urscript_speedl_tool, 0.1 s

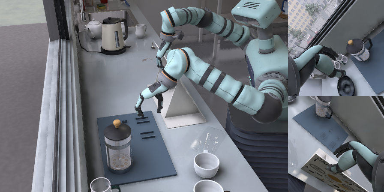R 102 595 1216, 50 87 6, -86 50 -11, 36, tips 13 15 105, 17 64 105, 3 64 105. L 8 591 867, 0 100 0, 96 0 27, 46, tips 13 -10 104, 20 -68 105, 5 -68 105. Base. Camera 889, -1 52 85, 100 2 0

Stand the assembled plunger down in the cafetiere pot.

speedl(in_tool([-0.142, -0.066, -0.103, 0.00, 0.00, 0.00]), a=5) # right
rq_move(141) # right
set_thumb([0.000, 0.000, 0.000]) # right
set_index([0.000, 0.000, 0.000]) # right
set_middle([0.000, 0.000, 0.000]) # right
speedl(in_tool([0.000, 0.000, 0.000, 0.00, 0.00, 0.00]), a=5) # left
rq_move(111) # left
set_thumb([0.000, 0.000, 0.000]) # left
set_index([0.000, 0.000, 0.000]) # left
set_middle([0.000, 0.000, 0.000]) # left
set_base([0.000, 0.000, 0.00])
